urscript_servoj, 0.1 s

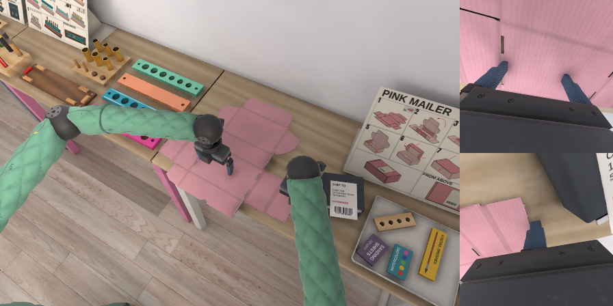R joints 97 45 -93 88 90 -94 35, 878 -311 26, 2 -8 -100, 13 -99 8, 0. L joints 88 24 -81 89 87 -97 72, 831 -3 15, 0 0 -100, 13 -99 0, 109. Torso joints 450. Base. Camera 502 -427 959, 36 37 -86, 64 -76 -7
servoj([1.6855, 0.7933, -1.6281, 1.5350, 1.5757, -1.6335, 0.6068]) # right
rq_move(255) # right
servoj([1.5306, 0.4228, -1.4210, 1.5596, 1.5215, -1.6972, 1.2622]) # left
rq_move(1) # left
set_torso([0.450])
set_base([0.000, 0.000, 0.0000])

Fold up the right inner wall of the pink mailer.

servoj([1.6794, 0.8002, -1.6386, 1.5540, 1.5658, -1.6214, 0.6195]) # right
servoj([1.5180, 0.4239, -1.4288, 1.5591, 1.5132, -1.6857, 1.2639]) # left
rq_move(0) # left
set_torso([0.448])
